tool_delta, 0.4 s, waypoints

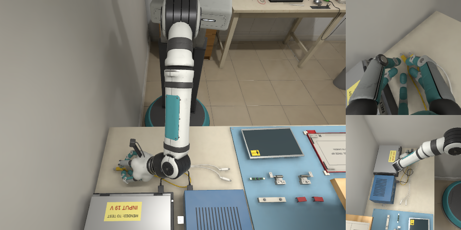R -174 663 206, -74 66 16, 66 75 -1, 30, tips 0 -23 146, 21 -7 147, 13 18 147, -14 19 146, -21 -7 147. Base. Camera 1525, 0 82 57, 100 0 0

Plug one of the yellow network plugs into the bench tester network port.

R500499504500498501501t500499500i500500500m501501500r500500501l500500500 B500500500
